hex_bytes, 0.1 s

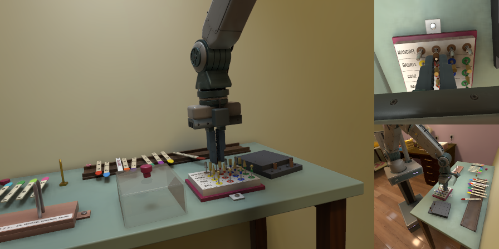R 55 173 593, 0 100 0, 96 0 28, 7. Camera 232, -1 16 99, 100 8 0

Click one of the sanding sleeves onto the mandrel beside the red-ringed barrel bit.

80080080E800800800FF8
